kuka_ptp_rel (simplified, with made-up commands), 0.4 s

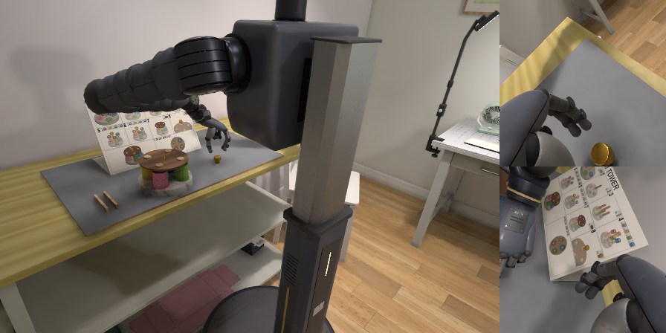R joints 63 60 -57 113 89 -67 -12, 495 -198 248, 0 0 -100, 52 86 0, 54, tips 15 12 125, 24 81 125, 7 82 126, -10 40 66, -22 40 59. L joints 69 25 -96 100 83 -44 -25, 414 -46 73, 0 0 -100, 9 100 0, 43, tips 15 -18 124, 23 -75 126, 6 -76 125, -10 -40 66, -21 -39 59. Torso joints 765. Base. Camera -491 569 550, 67 -59 -45, -64 -77 4

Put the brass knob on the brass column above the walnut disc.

R: GRIP(54.4)
L: PTP_REL {A1 -2.56, A2 -0.78, A3 -0.73, A4 -2.74, A5 -1.30, A6 1.76, A7 -1.43}
L: GRIP(33.9)
L: SET_thumb({thumb_x 0.0, thumb_y -6.3, thumb_z 0.1})
L: SET_index({index_x 0.0, index_y 3.0, index_z 0.0})
L: SET_middle({middle_x 0.0, middle_y 4.4, middle_z 0.3})
L: SET_ring({ring_x 0.0, ring_y 0.1, ring_z -1.2})
